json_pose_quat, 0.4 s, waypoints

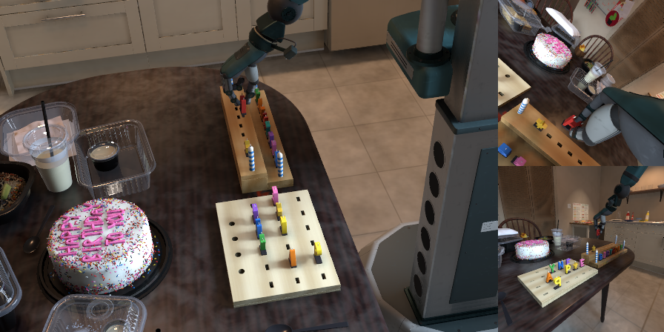R 44 562 174, 0 -2 -100, 0 100 -2, 0, tips 15 35 125, 16 57 125, 6 43 72. Base. Camera -1219 692 1016, 77 -8 -63, -15 -99 -6
{"arm": {"position": [0.044, 0.562, 0.174], "rotation": [0.000, 0.002, -1.000, 0.010], "gripper": 0.000, "thumb": [0.015, 0.035, 0.125], "index": [0.016, 0.057, 0.125], "middle": [0.006, 0.043, 0.072]}, "base": [0.000, 0.000, 0.000]}

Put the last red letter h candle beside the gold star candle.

{"arm": {"position": [0.043, 0.562, 0.174], "rotation": [-0.001, 0.002, -1.000, 0.010], "thumb": [0.015, 0.037, 0.124], "index": [0.016, 0.054, 0.125]}, "base": [0.012, 0.000, 0.000]}
